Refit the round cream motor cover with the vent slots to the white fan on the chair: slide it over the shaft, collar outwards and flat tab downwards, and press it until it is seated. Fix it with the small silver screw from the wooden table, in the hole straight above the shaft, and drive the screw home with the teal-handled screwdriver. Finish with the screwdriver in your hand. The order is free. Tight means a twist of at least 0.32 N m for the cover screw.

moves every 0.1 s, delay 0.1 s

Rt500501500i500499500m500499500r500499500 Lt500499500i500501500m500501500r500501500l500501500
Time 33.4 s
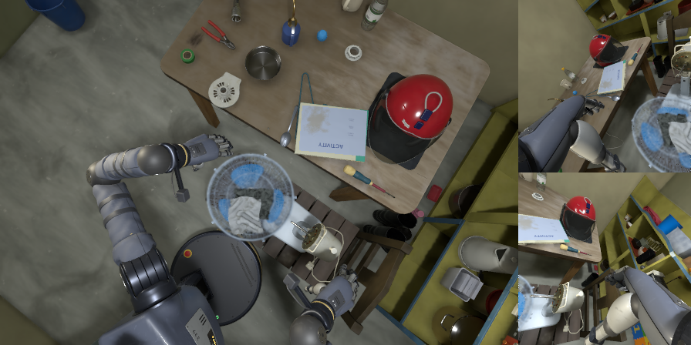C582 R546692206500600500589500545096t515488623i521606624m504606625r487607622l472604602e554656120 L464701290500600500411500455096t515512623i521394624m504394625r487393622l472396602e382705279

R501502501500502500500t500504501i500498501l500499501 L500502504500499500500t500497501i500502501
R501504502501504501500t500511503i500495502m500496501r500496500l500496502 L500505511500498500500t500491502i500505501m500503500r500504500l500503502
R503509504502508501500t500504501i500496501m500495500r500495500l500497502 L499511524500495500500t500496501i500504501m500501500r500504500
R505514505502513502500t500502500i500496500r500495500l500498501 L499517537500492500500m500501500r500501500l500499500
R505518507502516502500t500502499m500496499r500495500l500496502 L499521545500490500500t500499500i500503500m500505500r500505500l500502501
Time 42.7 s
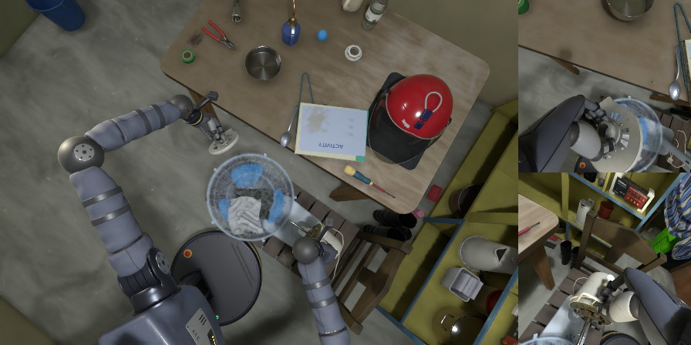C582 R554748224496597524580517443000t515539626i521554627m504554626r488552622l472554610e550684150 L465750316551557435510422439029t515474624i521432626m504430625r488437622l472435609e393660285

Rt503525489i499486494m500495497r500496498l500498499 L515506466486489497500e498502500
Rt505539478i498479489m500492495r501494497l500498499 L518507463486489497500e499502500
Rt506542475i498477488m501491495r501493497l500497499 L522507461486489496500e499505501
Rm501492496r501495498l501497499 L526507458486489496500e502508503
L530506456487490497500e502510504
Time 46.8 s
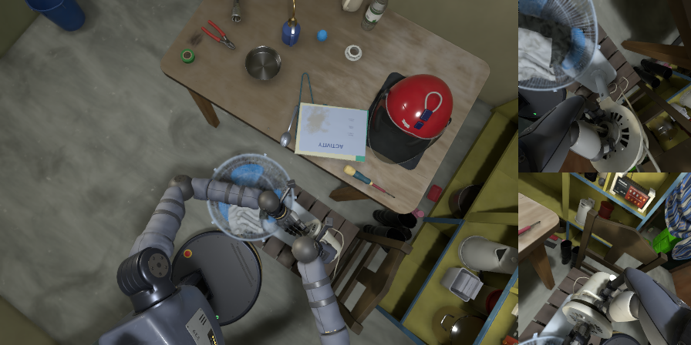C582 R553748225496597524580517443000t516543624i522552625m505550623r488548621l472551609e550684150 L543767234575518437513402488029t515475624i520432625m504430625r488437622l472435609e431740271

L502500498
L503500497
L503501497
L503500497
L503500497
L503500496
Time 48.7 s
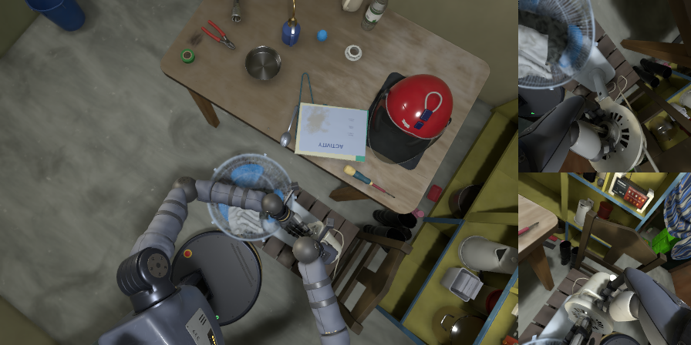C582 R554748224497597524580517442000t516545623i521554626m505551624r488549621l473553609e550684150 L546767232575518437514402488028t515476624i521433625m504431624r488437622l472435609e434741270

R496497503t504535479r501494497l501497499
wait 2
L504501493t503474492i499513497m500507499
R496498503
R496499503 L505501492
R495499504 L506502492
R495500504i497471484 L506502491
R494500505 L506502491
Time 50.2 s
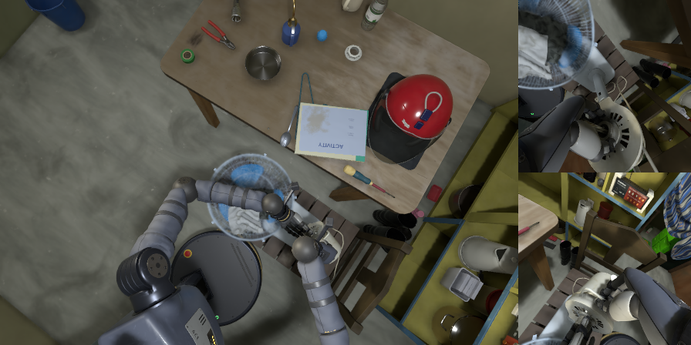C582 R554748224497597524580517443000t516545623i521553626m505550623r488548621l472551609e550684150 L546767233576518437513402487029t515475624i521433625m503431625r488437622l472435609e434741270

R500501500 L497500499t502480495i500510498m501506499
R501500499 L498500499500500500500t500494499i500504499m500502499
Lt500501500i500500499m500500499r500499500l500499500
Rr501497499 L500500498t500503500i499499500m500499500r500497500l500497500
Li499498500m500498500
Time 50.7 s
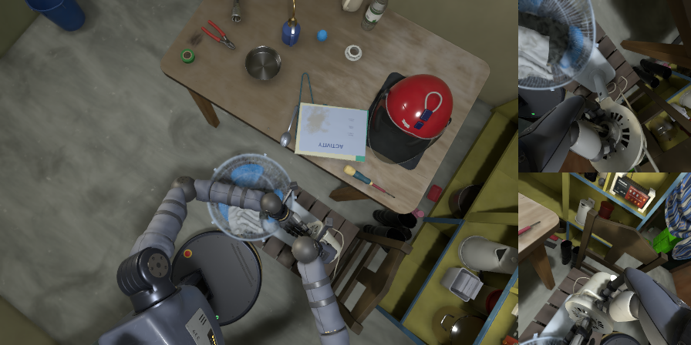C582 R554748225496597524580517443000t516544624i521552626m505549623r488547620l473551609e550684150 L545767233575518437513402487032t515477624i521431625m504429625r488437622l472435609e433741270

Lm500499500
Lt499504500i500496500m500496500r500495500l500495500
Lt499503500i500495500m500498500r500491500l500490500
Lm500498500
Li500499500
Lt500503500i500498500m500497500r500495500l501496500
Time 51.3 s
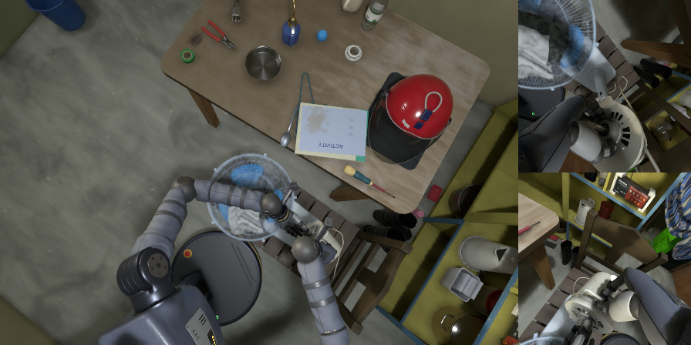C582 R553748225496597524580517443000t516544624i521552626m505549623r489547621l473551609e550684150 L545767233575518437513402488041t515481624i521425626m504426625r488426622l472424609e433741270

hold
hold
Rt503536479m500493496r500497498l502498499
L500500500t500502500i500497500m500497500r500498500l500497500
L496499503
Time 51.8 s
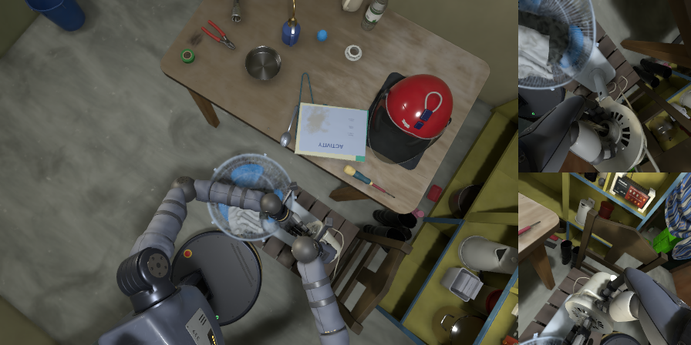C582 R553748225496597524580517443000t516543624i521552626m504549623r488547621l473551609e550684150 L545767233575518437513402488046t515484624i521423626m504423625r488422622l473421610e433741270

L491498508
L484496514
R501500499 L478495518
Rr500498499l501499500 L473494522
R501500499500500500500 L471493523
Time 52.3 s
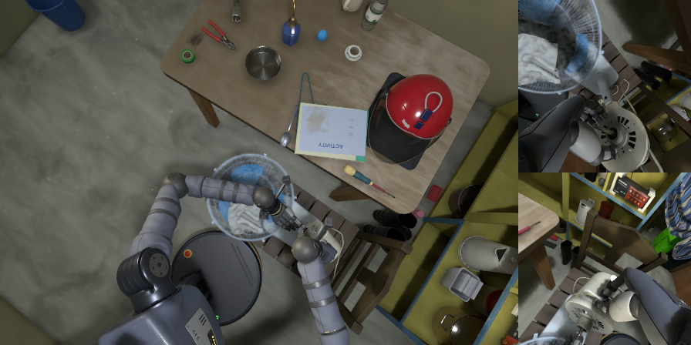C582 R553749225496597524580517443000t515543624i521552626m504548623r488547620l473551608e550684150 L537765239576518437513402487050t515485624i521420626m504420625r488421622l473418610e426738273

L474494521e472481513
L479495517
L486497512
Rm501493495l500498499 L492498507
L496499503
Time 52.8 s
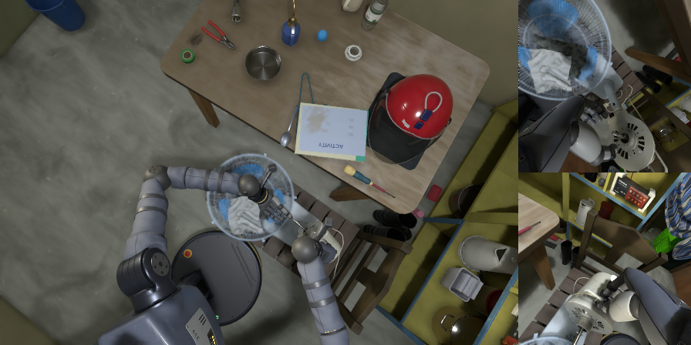C582 R553749225496597524580517443000t515543624i521552626m504548623r488547620l473551609e550684150 L525763249575518437513402487050t515485624i521420626m504420625r488421622l473418610e412729279

hold
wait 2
Lt500501500i500499500m500501500
Lt500507501i499492501m501511495r500506498l500502500
Lt500516501i497483500m501529479r500523488l502517497
Lt500523499i495478498m502534460r502538465l506537483
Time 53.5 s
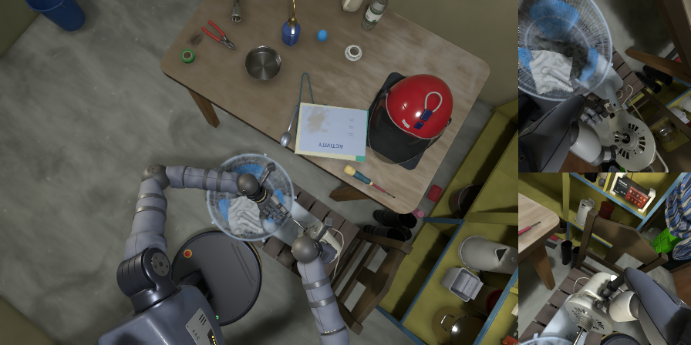C582 R553749225497597524581517443000t515543624i521551626m503548622r488547620l472550608e550684150 L525763249575518437513402487053t515489625i520416626m504427622r488424620l473419610e412729279

Lt500520498i495482497m502523457r502530454l506540462
Rm502492495r501499500l502499500 Li497490498m501509474r502515459l503525458
Lm500500488l501507469
Ri497473485 Lm500500495l500499486
Rt502535479m497495497 Ll500499495
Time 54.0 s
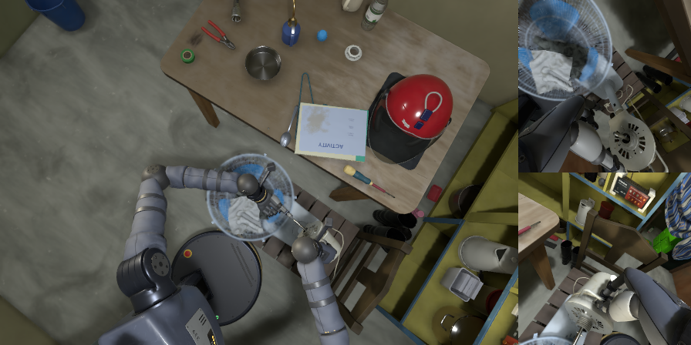C582 R553749224496597524580517443000t517543624i521551625m508548622r488547621l473550609e550684150 L525762249575518437513402487071t515512623i515395624m506456577r490460568l478462564e412729279

L500499502501501500500t501497501i500503501r500500498l501499497
L498498505503503500500t501499500i500501500r500500499
Ri497474485 L496495511506506500500i500501500
Rt503536480i497472485m501494497l500498499 L494492517510509500500t500498501i500501500
L493489521513511500500t500494501i500501500
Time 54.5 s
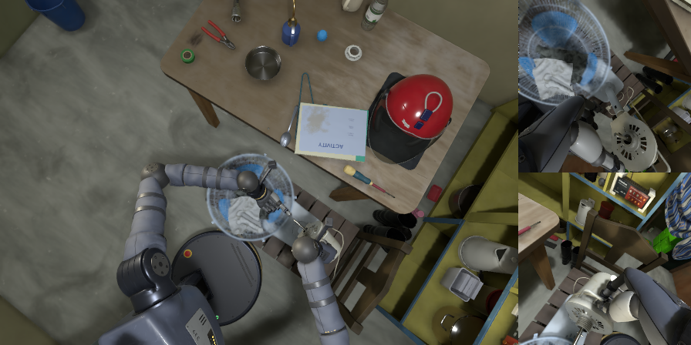C582 R554749225496597524580517443000t515543624i521551625m503548622r489547621l472550609e550684150 L523761253570524433512403478066t515510623i515401626m506457574r490460566l479461560e412726281

L492488522513512501500t500486503i500508502m500500498r500500499l500500499
L492488522513512501500t500493500i500500499m501500500r500500501l500501500
L492488522514512500500m500500501r500500501
L492488522514513500500t500500499i500495498r500500501l500500501
Rt503537479i497473484m501494496r499499500 L492489522514513500500t500498500
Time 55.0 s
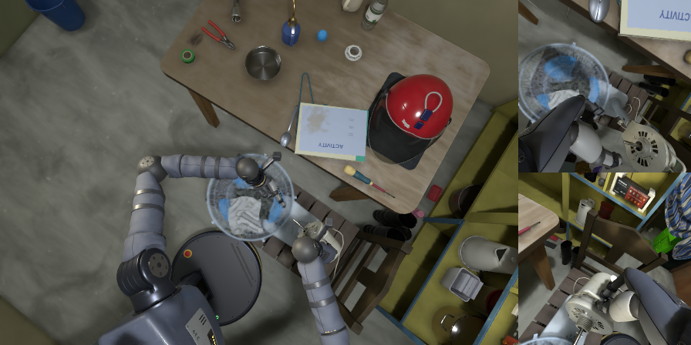C582 R554749225497597524580517443000t515543624i521551626m504548623r489547621l472550608e550684150 L519756264556540427505411455054t515501624i515407627m506457574r490460566l479461560e413719285

L492490522514512501500t500495499i500503498
L493490522514512501500i500501499
Rr501496498l501499500 L493490522513512500500t500494501i500499500m500500499r500500499l500500499
L494492523514512500500t500499500i500496499m501500500
L494493524514512500500t500496494i500505494m501500500
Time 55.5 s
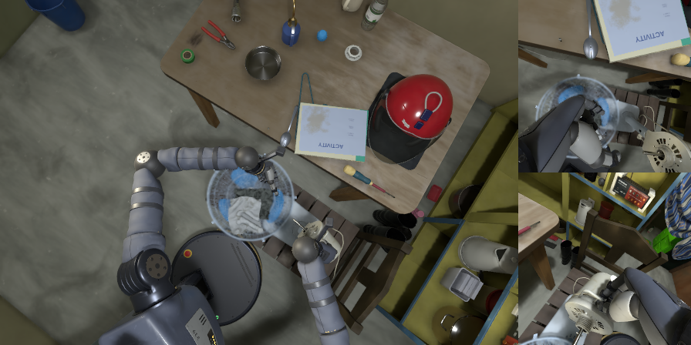C582 R554749225497597524580517443000t515543624i521551625m504547622r488546621l472550609e550684150 L514751277537561430492427432049t516494625i515405627m506457574r490460566l478461559e413712288

Rm501493495 L495493524514512501500t500497492i500505498m500500501l501500500
L495494524514512501500t499498493i500503497m499500500
L495495524514512500500t500497492i500503492
L496496525513513500500t500495491i501511483
Rt503537479m502492495r500498499 L496497526513513500500t501494491
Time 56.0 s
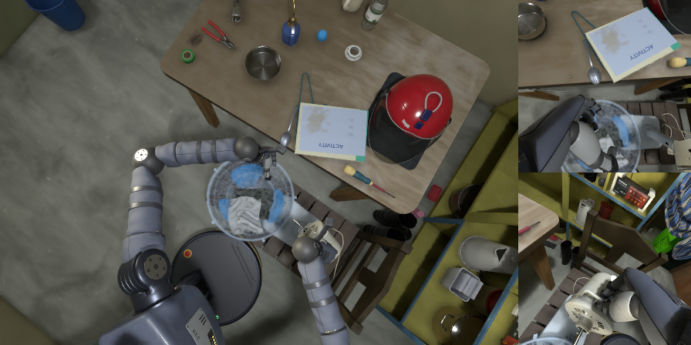C582 R554749225497597524580517443000t515542624i521550625m503547622r488546620l472550609e550684150 L511749290523576439477444421039t516489614i515415620m506457574r490460566l479461559e413708290

L497498526514512500500t500494494i500503492
Ri497474485m501493495l500499500 L497500526514512500500t500497498i500500499
Rm498496497l502498500 L498501527514512500500t500496500i500504499m501500499l500500499
L499502528514512500500t500498500i500503499m501500500l500500501
L499503528514512500500t501495499i500504499
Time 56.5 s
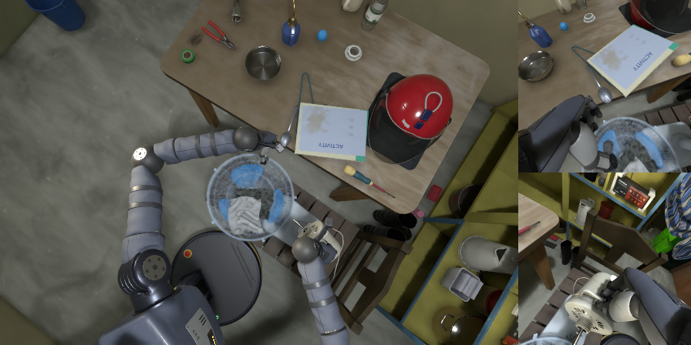C582 R554749225496597524580517443000t515543624i521550625m505547622r488545620l472550609e550685150 L509749305511589456458464417027t516482607i516424608m506457574r490460566l479461559e414706290

L499504528514512501500t500498499l500500501
Rm500495497l500497499 L499504529514512501500t501496499i501505499m500500498r500500499l500500498
L499504529514512500500t500499500i500503500m499500500r500500501l500500499
L499505529514512500500t501498500i501505500r500500501
L499508528514512500500i500504500m500500501l500500501
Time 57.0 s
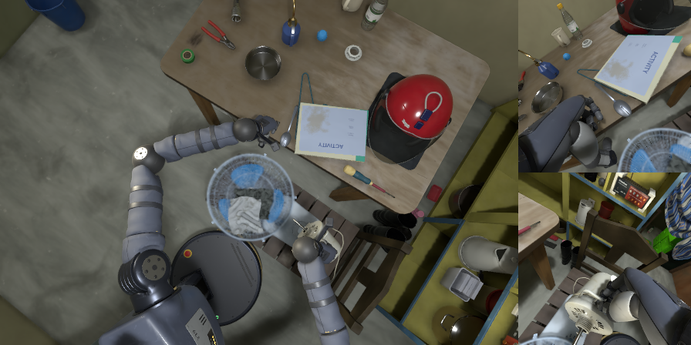C582 R554749225496597524580517443000t515543624i521550625m504547622r488546620l472549609e550684150 L508752321502598478440484422020t517478606i517429607m506457573r490460566l479461559e414706291

L500515527513512500500t501497500i501505500
Rm501494496 L500524525512510500500t500497500i500505500
L500527519509508500500t500497500i500504500
L500524511506505500500t500497500i500503500
L500516505t500497500
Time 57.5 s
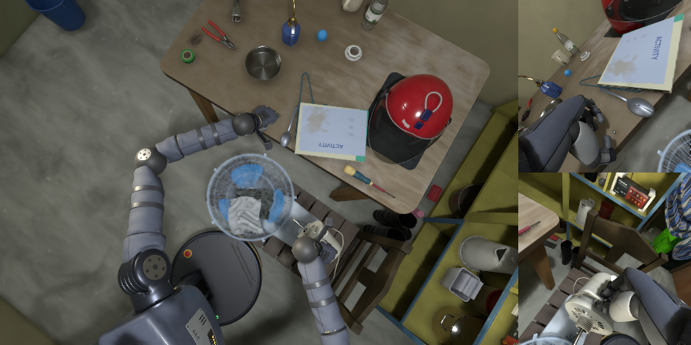C582 R554749225496597524580517443000t515543624i521550625m503547622r488546620l471549609e550684150 L508762335499600498426498433013t517474606i518435607m506457574r490460566l478461560e415709290

Lt500497500
L500501500
Rt502536480m502493496 Lt501497498i501505498m500500499r500500498l501500499
Lt500498500i500501500m499500500r500500499l501500500
Lt500497499i500503499m500500499l500500499
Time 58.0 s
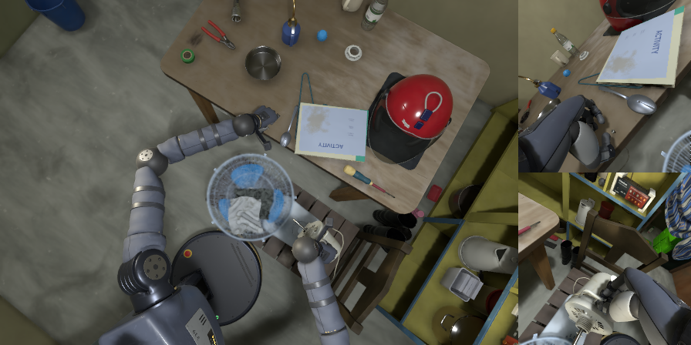C582 R554749224496597524580517443000t515543624i521550625m506547622r488546620l472549609e550684150 L508765335500600500426499433007t518469606i518438607m506457574r490460566l479461559e415710289

Rt502537479m498496497r501497499l504497498 Lt500500501i500498501m500500501r500500501l500500501
hold
L501499499
Rm500495497l502498499
hold
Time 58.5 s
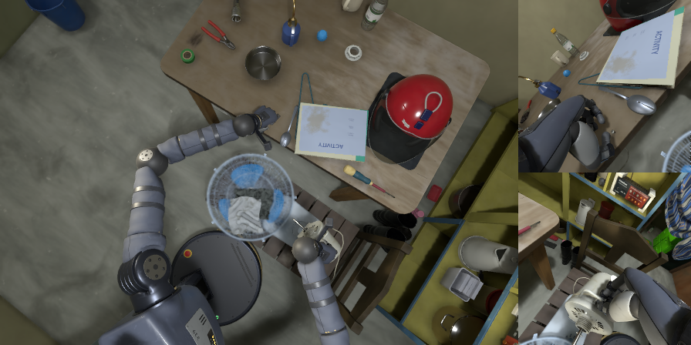C582 R554749224496597524580517443000t515543624i521550625m504547622r488545621l473549609e550684150 L508765335500600499426500433007t518469606i518437607m506457574r490460566l479461560e416710289

hold
L499504500
Rt502536480l501498499 L499509500501500499500
L500512500
L500511500
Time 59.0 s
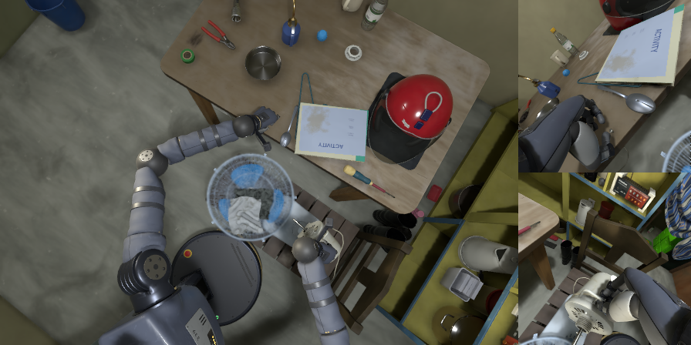C582 R554749224496597524580517443000t515543624i521550625m505547622r488545621l473549609e550685150 L508767335501600500426501433007t518469606i518437607m506457574r490460566l479461560e415711289

L500511500
L500509500
L500506500e502499501
hold
hold
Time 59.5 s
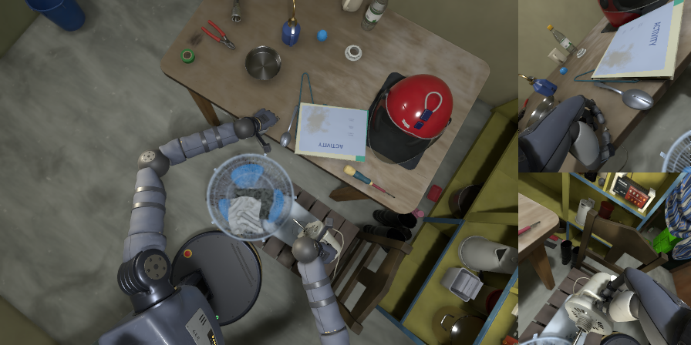C582 R554749224496597524580517443000t515543624i521550625m505547622r488545621l473549609e550684150 L508772335500600500426501433007t518469606i518437607m506457574r490460566l479461560e416712289

hold
L500499500500501500500t500496500i500504500
Lt500495500
Li500505500
Li501505500
Lt500499500i501505500
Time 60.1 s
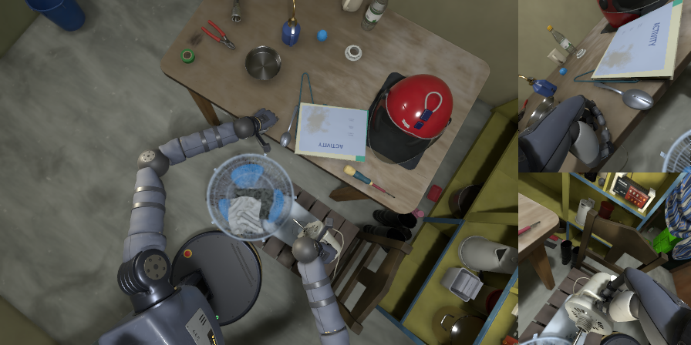C582 R554749224496597524580517443000t515543624i521550625m505547622r488545621l473549609e550684150 L508772335501600500425501434001t518465606i518441608m506457574r490460566l479461560e416712289

Lt500499500i501505500
Ri497475486m500494496l501498499 Lt500498500i500505500
Lt500501499i500500499
Lt500498498i500502498m500500498r500499498l500500498
Lm500500497r500500497
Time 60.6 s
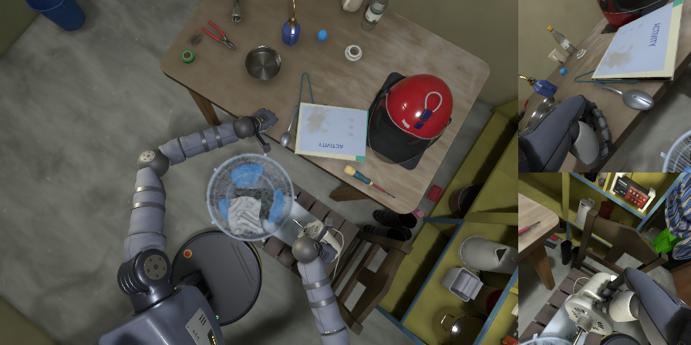C582 R554749224496597524580517443000t515543624i521550625m505547622r488545621l472549609e550684150 L508772335501600500425501434000t517464607i519446608m506457574r490460566l479461560e416712289

Lt500497499i500504499m500500497l501500497
Lm500500497r500500497
Lm500500497r500500497l501499497
Lt501496498m500500497r500500497
Lm500500497r500500497l500500498
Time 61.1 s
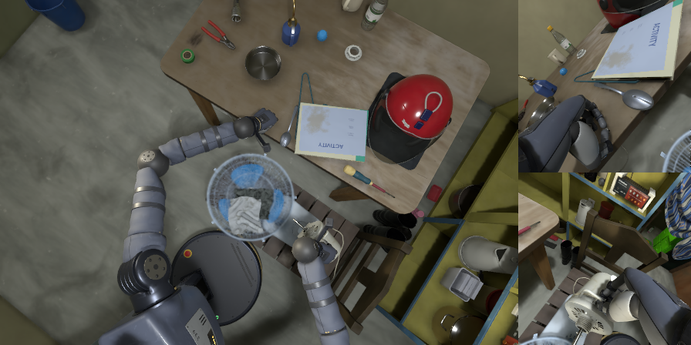C582 R554749224496597524580517443000t515543624i521550625m505547622r488545621l472549609e550684150 L508772335501600500425501434000t517464606i519446608m507457570r490460562l479461556e416712289

Lm500500497r500500497l500500498
L500497500
L500493500m500499498r500499498l500499498
L500490500
L500489500
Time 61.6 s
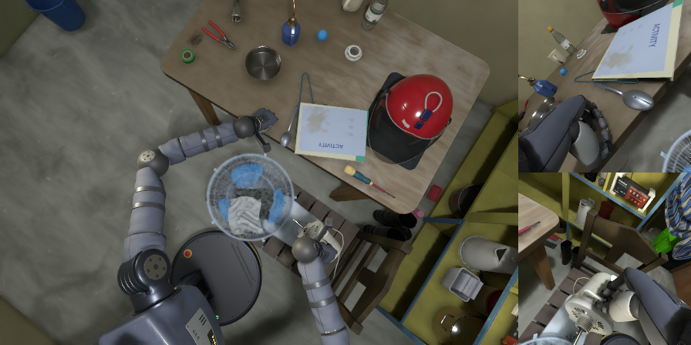C582 R554749224496597524580517443000t515543624i521550625m505547622r488545621l472549609e550684150 L508770335501600500425501434000t518464606i519446608m507456566r490460558l479460553e415711289

Rt501535481m500493496 L500490500i501504498m500500499r499498499
L500490500
Rm501492495l501499500 L500490499t500498499i501502498m500500501r500499501l500500501
Rt502536480m502491493 L500491499m500500502
L500494500r500501502l500500502
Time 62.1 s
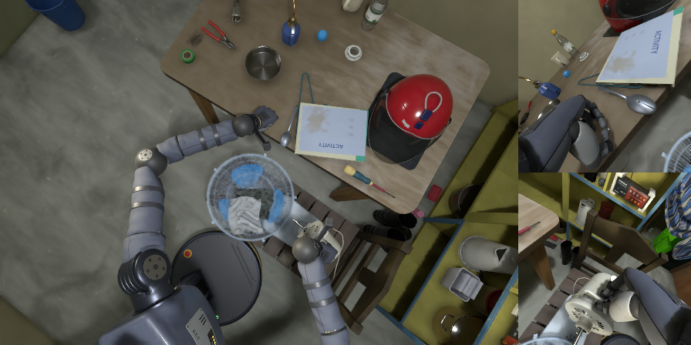C582 R554749225497597524580517443000t515542624i521550625m503547622r488545621l472549609e550684150 L508765335501600500425501434000t518464606i519447608m507456565r490458558l478459553e415709290

Li500503499m500500502
Rm500494496l501498499
hold
hold
hold
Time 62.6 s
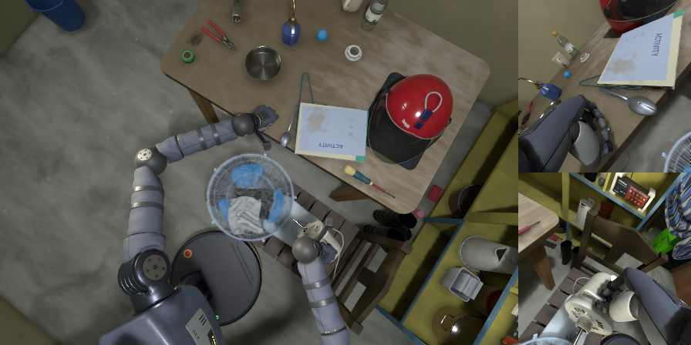C582 R554749224496597524580517443000t515543624i521550625m504547622r488545621l472549609e550685150 L508764336501600500425501434000t518464606i519447608m507456568r490459560l478459554e415709290

Rm501492495
L499501500
hold
Rm502491493
hold
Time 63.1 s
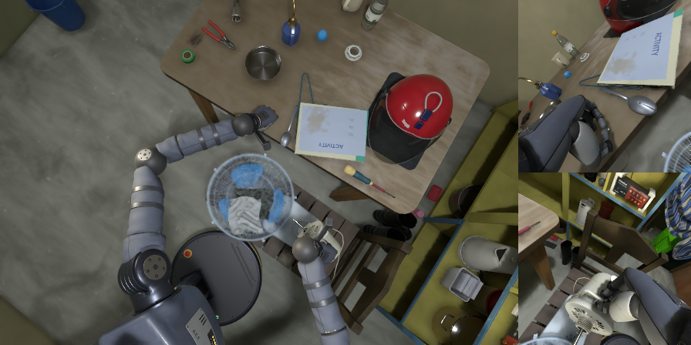C582 R554749225497597524580517443000t515542624i521550625m503547622r488545621l472549609e550684150 L508764336501600500425501434000t518464606i519447608m507456568r490459560l478459554e415709290

hold
Rm501493495
hold
hold
Rm502490493
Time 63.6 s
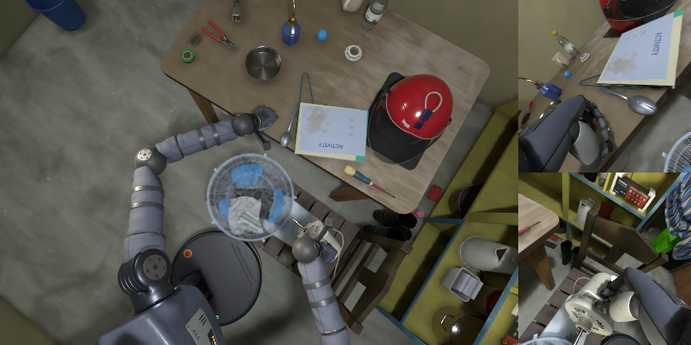C582 R554749225497597524580517443000t514542624i521550625m503546621r488545621l472549609e550684150 L508764336501600500425501434000t518464606i519447608m507456568r490459560l478459554e415709290

hold
hold
Rm500493495 L502497498502501499500
Rm500494496 L504495496505502497500
Rm499496497 L507492493509505494500
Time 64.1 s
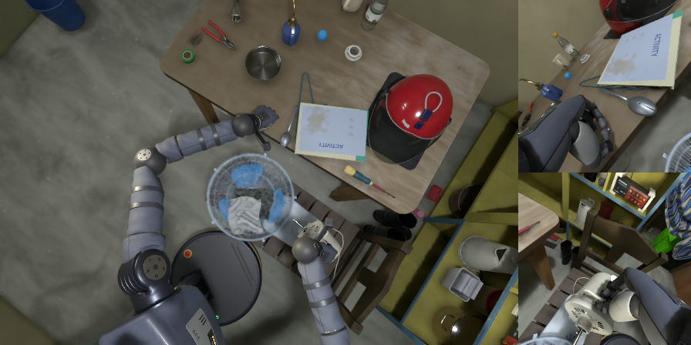C582 R554749224496597524580517443000t516542624i521550625m507547622r488545621l472549609e550685150 L509763335502600502425503434000t518464606i519447608m507456568r490459560l478459554e414709290

Rm498498499 L510489491511507491500
Ri497475486m499495497 L511488490512508490500
Rm500493495 L511487489513508490500
L512487488513508490500
Rm501492495 L512487487513509490500
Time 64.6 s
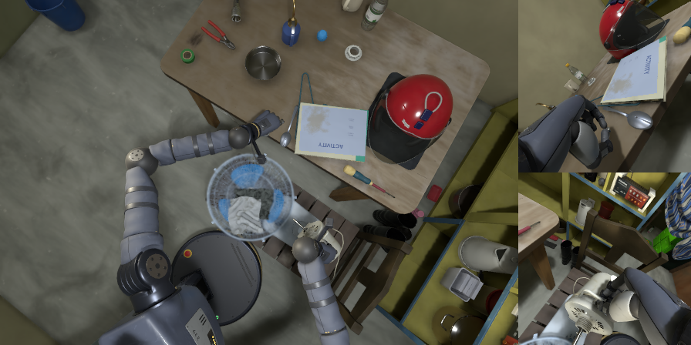C582 R554749224496597524580517443000t515543624i521550625m504547622r488545621l472549609e550685150 L514757331519596522419528448000t518464606i519447608m507456568r490459560l478459554e408708289

Rm501491494 L511487487513510490500
Rm502489493 L511487486513510491500
L510487485513510491500
Rm500493496 L510488484513510491500
L510489484513511491500
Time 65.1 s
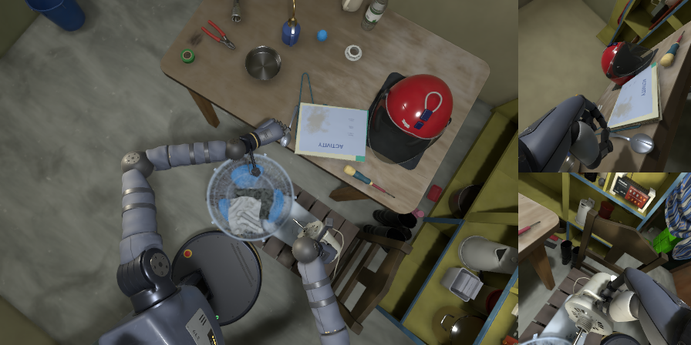C582 R554749224496597524580517443000t515543624i521550625m505546622r488545621l472549609e550685150 L521750324540583538419552472000t518464606i519447608m507456568r490459560l478459554e404710287

L510489483512511491500
Rm501492494 L509489482512511492500
L509489481512512492500
L509490481512513492500
Rm500493495 L508491481512513493500
